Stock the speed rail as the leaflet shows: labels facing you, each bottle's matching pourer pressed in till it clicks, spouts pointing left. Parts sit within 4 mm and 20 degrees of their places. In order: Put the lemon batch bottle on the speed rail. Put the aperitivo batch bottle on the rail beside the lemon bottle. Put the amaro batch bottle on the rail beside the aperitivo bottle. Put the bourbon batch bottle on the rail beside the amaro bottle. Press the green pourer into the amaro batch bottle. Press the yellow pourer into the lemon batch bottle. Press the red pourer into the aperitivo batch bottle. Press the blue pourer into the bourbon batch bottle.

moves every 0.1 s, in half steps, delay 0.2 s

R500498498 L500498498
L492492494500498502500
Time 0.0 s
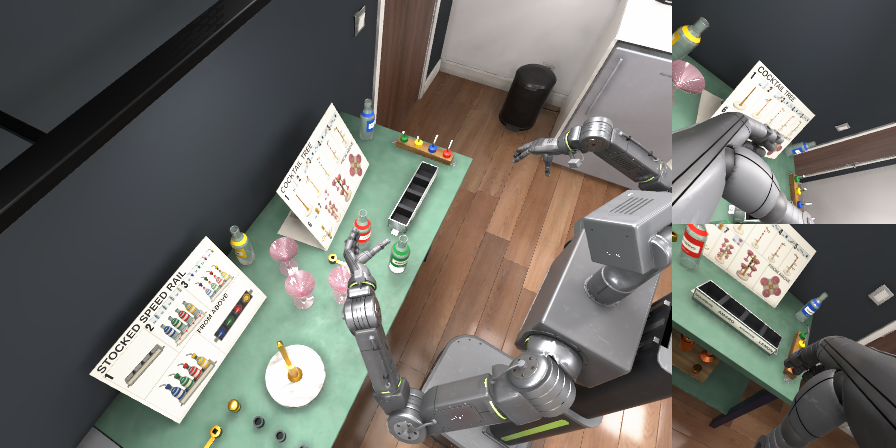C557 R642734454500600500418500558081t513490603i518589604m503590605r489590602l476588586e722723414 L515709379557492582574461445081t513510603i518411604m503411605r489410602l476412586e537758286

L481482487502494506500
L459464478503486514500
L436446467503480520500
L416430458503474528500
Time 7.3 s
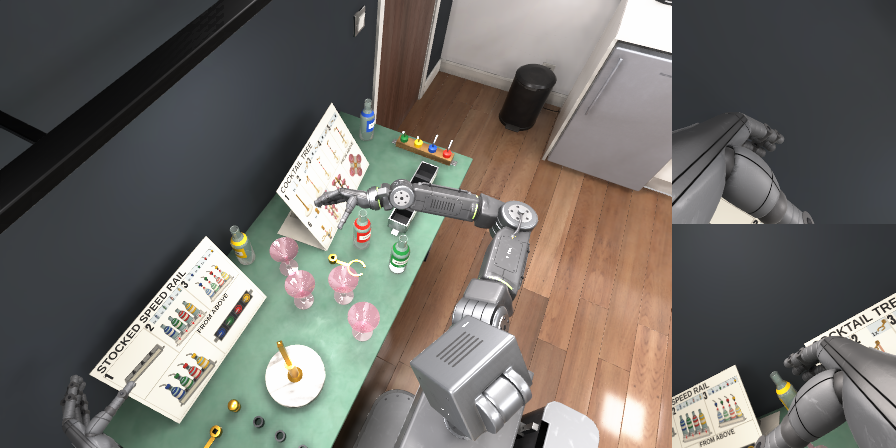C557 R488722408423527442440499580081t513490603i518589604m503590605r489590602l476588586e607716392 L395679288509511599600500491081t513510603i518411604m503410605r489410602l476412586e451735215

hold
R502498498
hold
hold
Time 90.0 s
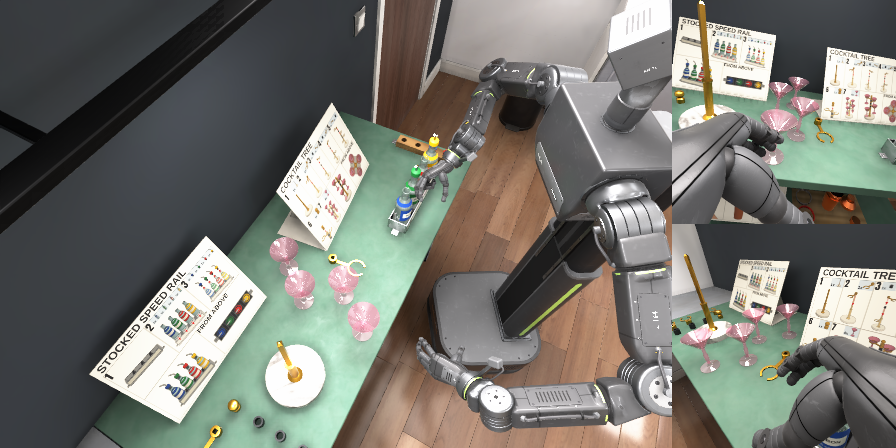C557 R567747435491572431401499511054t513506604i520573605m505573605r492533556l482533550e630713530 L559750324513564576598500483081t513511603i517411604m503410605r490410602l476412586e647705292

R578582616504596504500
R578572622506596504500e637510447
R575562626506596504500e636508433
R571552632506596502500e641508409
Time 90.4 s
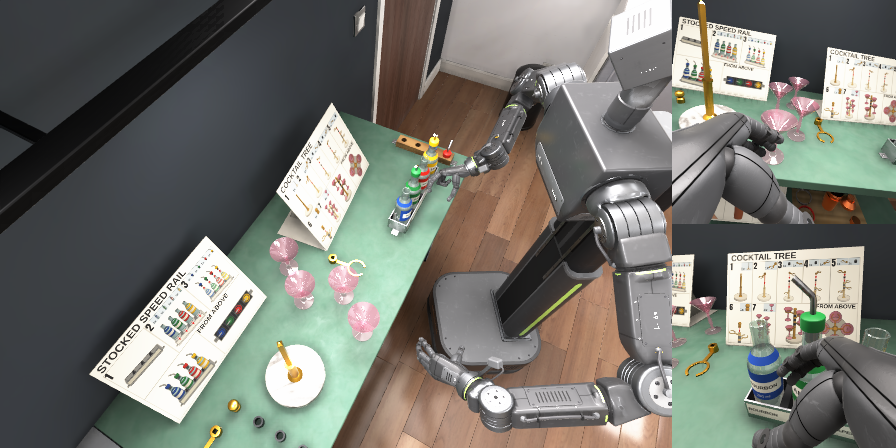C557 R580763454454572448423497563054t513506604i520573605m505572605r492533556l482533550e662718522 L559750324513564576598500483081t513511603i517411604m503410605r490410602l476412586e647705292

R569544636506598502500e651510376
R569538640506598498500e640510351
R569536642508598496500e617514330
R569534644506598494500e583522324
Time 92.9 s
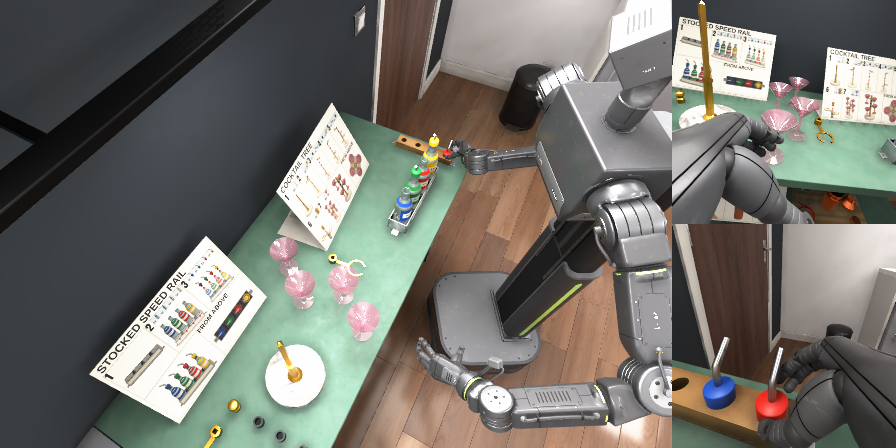C557 R601789520449576540551489585033t513516604i520562606m505561606r492533556l482533550e682735474 L559750324513564576598500483081t513511603i517411604m503410605r490410602l476412586e647705292

Rt500504500i500494500m500494500
Rt500499500i500496500m500500499
Rt500505499i500497499m500497498
Rt501512497i499496498m500495497r500500498l500500498
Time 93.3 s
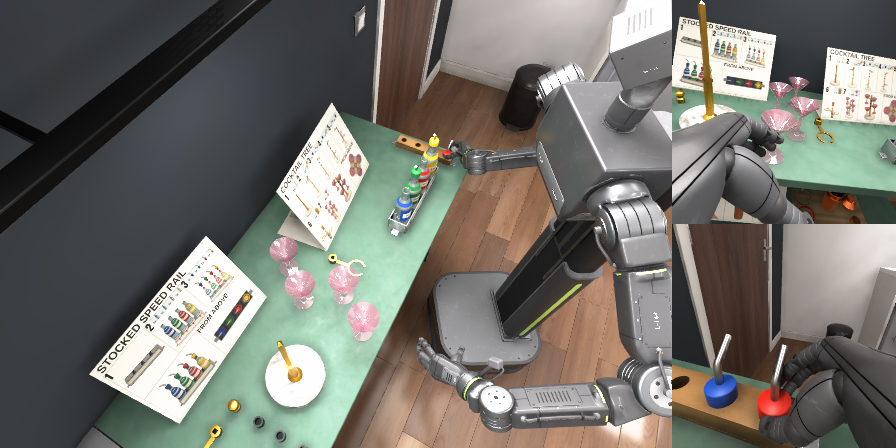C557 R601789521449576540551489585026t513517605i520556606m505557606r492533556l482533550e681735475 L559750324513564576598500483081t513511603i517411604m503410605r490410602l476412586e647705292

Rt501515497i499495498m500494498l501500498
Rt500511498i499496499m500495499r500500497
Ri499495499l501500498
Rt500510498m500494499r500500498
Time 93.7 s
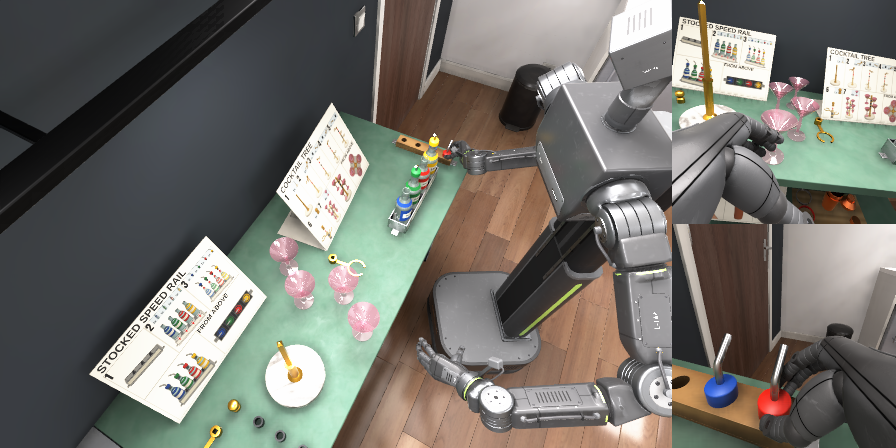C557 R601789521449576540551489585025t513519604i520556605m505556605r492533553l483533548e681735475 L559750324513564576598500483081t513511603i517411604m503410605r490410602l476412586e647705292

Rt500511498m500494498r500500498l500500498
Ri500494499r500500498l500500498
R500492502t500512498m500494498r500500498
R500476502r500500498l500500498e508494508
R500456502m500493497r500500498e513490511
R500438502t501514497i499495499m500490497r500501498l500501498e516490501
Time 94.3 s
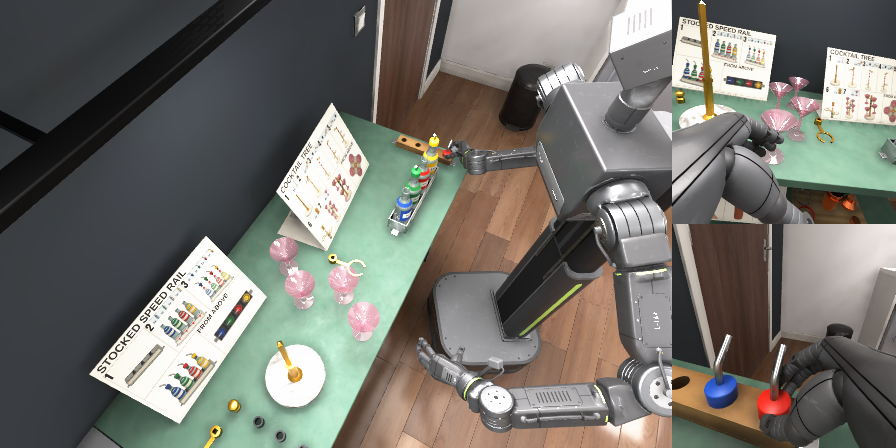C557 R601788521449576540551489585023t513519604i520554605m505557606r492533550l482533545e682734475 L559750324513564576598500483081t513511603i517411604m503410605r490410602l476412586e647705292

R500418504500496500500e521488483
R499392510500490500500e528482491
R495374520500474498500t501516496i499495498m499490496r499501499l500501499e543464526
R488368531500450498500e558434581
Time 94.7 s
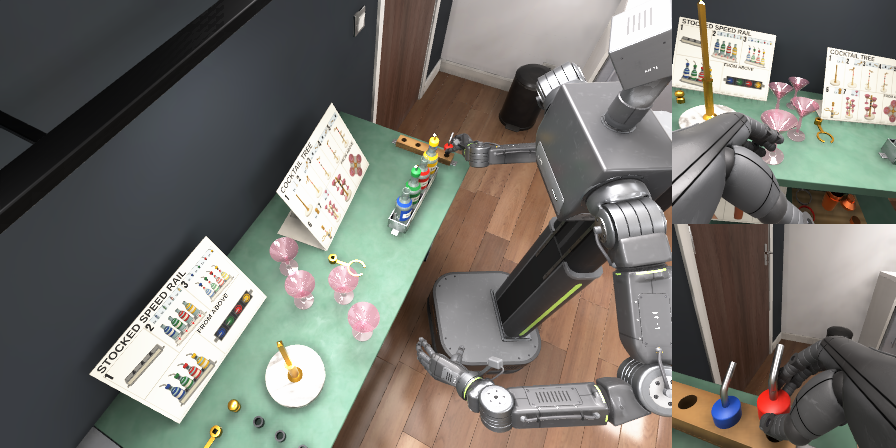C557 R601776521449577539549490586022t513519605i520553605m506556606r492534548l482534543e685732474 L559750324513564576598500483081t513511603i517411604m503410605r490410602l476412586e647705292

R478382537500428496500e565412604
R468408536500414496500r500501499e560396611
R457436526502408494500e545400598
R449456513502404496500e527410590
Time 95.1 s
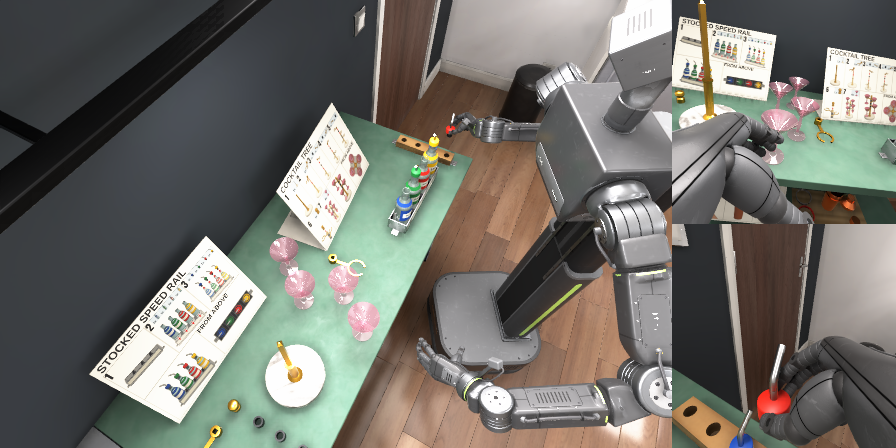C557 R598757526441578520519489598022t513520605i520553605m505556606r491535547l482535543e694721487 L559750324514564576598500482081t513511603i517411604m503410605r490410602l476412586e647706292

R440468503502404496500e507420593
R434472493502404498500e487424601
R427474480504404500500e464424614
R420476468502404502500e444432615
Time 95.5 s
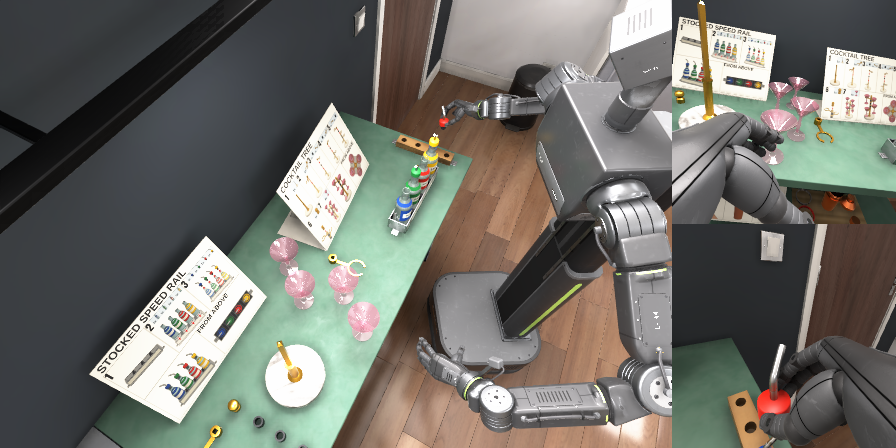C557 R589751525441580489467489594022t513520605i520553605m505556606r492535547l482535543e697707503 L559750324513564576598500482081t513511603i517411604m503410605r490410602l476412586e647705292

R414476455502404502500e424442614
R411476445502404502500e404450609
R413474435502404504500e386448606
R413474431500404504500e373456595
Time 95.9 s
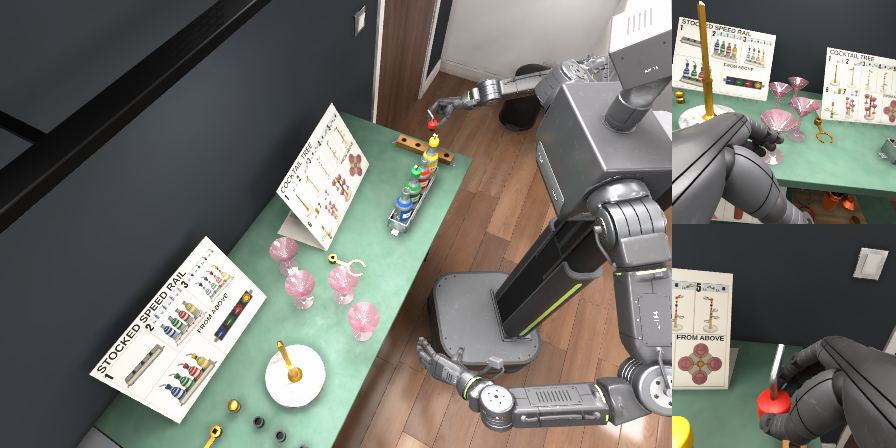C557 R576747518455581461423488563022t513520605i520553605m505556606r492535547l482535543e686697521 L559750324513564576598500483081t513511603i517411604m503410605r490410602l476412586e647705292

R420474428498404504500e374496568
R428474426496404506500t499516496i499496499r500501500e378536540
R440472423494402506500e377550524
R454472423492400506500e371536521
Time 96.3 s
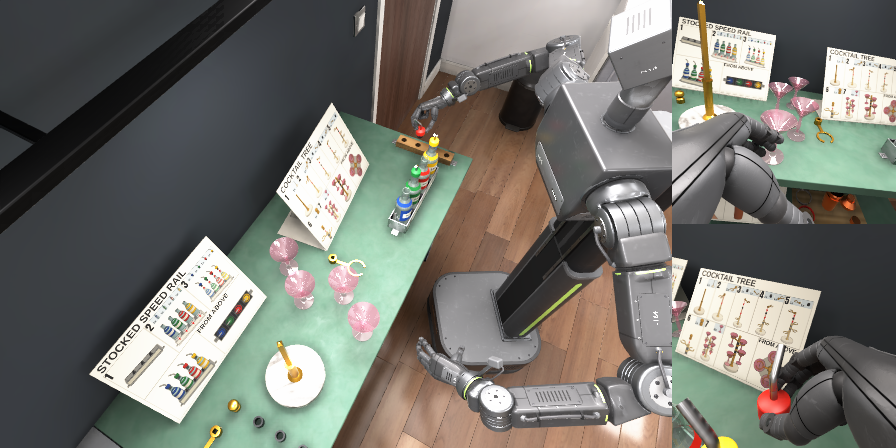C557 R564744506480580444402488516022t513520605i520553605m504556606r492535547l482535543e667695534 L559750324513564576598500483081t513511603i517411604m503410605r490410602l476412586e647705292

R470474428492400504500e365516519
R485478435490400501500e367506513
R501480442490402499500e372506503
R517484447488402497500e378512492
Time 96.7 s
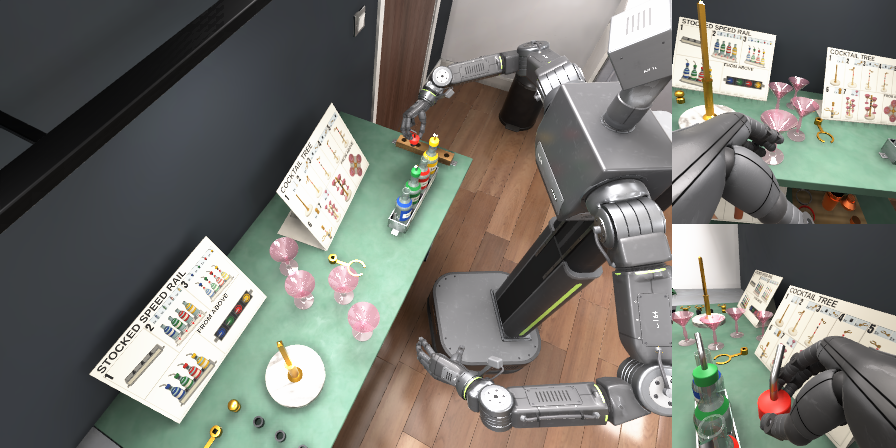C557 R558741493512577438408485463022t513520604i520553605m504556606r492536547l482535543e646699537 L559750324513564576598500483081t513511603i517411604m503410605r490410602l476412586e647705292

R526488453490408495500e391514484
R530492462492420494500e407506485
R532498468494432494500e414478493
R529504476494444494500e426456500
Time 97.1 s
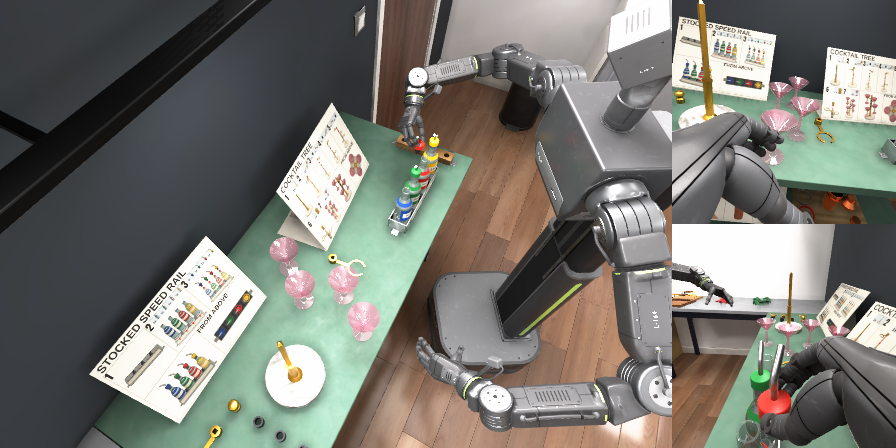C557 R562739485543574448437483424022t513520604i520553605m504556606r492536547l482535543e629701536 L559750324514564576598500483081t513511603i517411604m503410605r490410602l476412586e647705292

R527512483496458496500e436448503
R520514491498472496500e456458502
R512512499
R508506500
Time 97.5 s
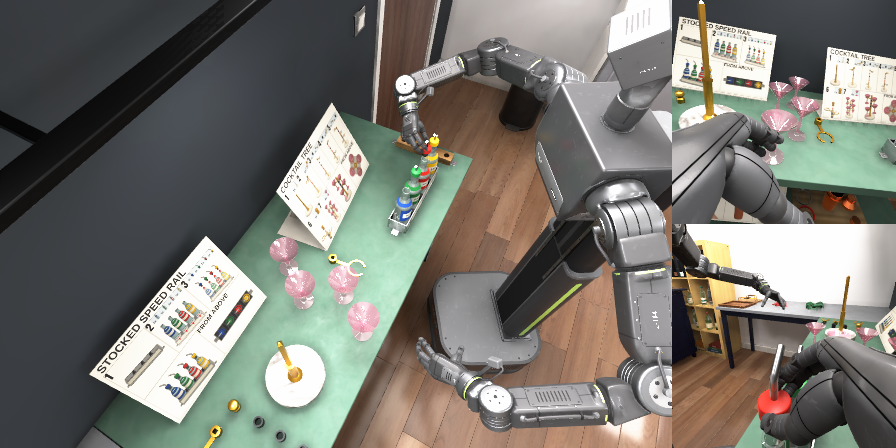C557 R566740482557571459458482411022t513520604i520553605m504556606r492536547l482535543e620696536 L559750324514564576598500483081t513511603i517411604m503410605r490410602l476412586e647705292

hold
Rm501489496
hold
hold
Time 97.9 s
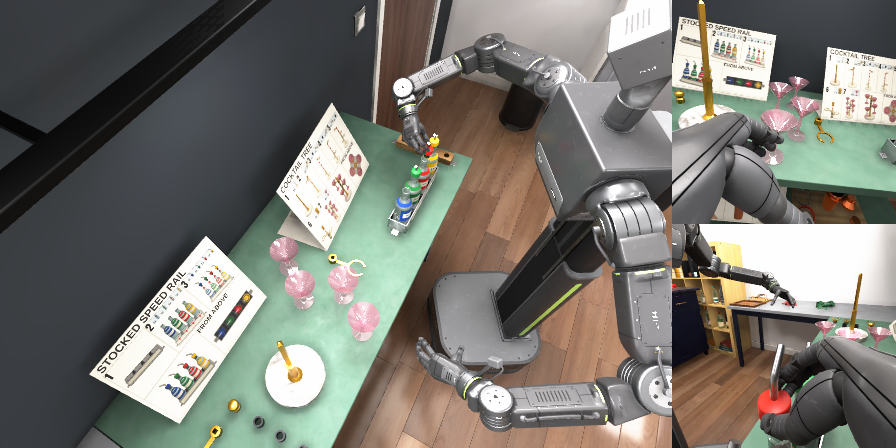C557 R567741482560570462462483409022t513520604i520553605m505556606r492536547l482535543e617693536 L559750324513564576598500483081t513511603i517411604m503410605r490410602l476412586e647705292

hold
R502500498
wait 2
R502500500
hold
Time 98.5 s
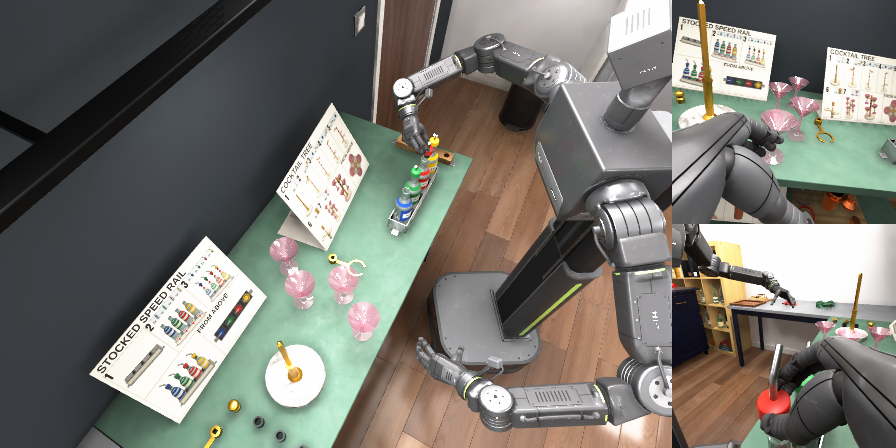C557 R567741482560571462461483409022t512520604i520553605m506556606r492536547l482535543e617693536 L559750324514564576598500483081t513511603i517411604m503410605r490410602l476412586e647705292

Rt501516496m499489495
hold
R500500500500502500500
R498500502506510500500
R496502502510518501500
R498506502510516501500
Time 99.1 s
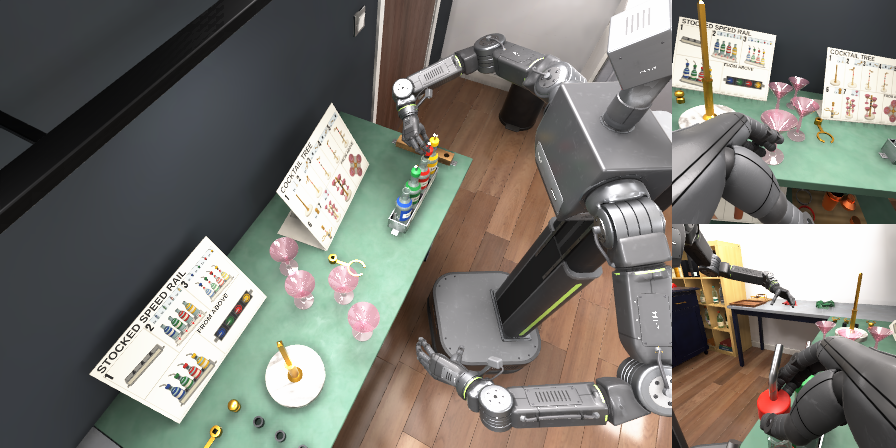C557 R567741482559571461461483409022t513520605i520553605m505556606r492536547l482535543e617693536 L559750324514564576598500483081t513511603i517411604m503410605r490410602l476412586e647705292

R500508502
R500510500
R500512500500502500500
R500512500
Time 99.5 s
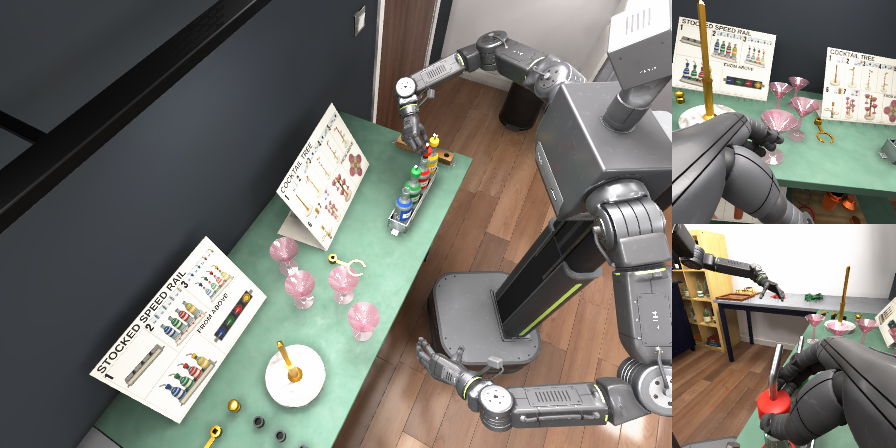C557 R567742482556572460454487412022t513520605i520553605m505556605r492536547l482535543e619692537 L559750324513564576598500483081t513511603i517411604m503410605r490410602l476412586e647705292

R502512500
hold
hold
hold
